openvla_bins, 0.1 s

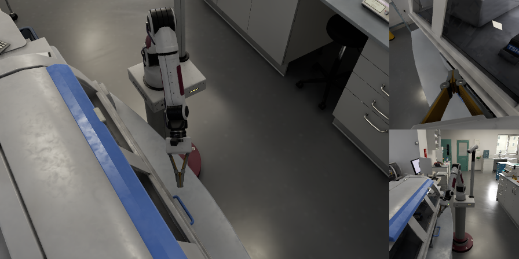R -56 208 1508, 4 100 2, -100 4 -8, 0. Camera 2315, 1 -59 -81

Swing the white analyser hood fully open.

121 124 119 120 134 137 0
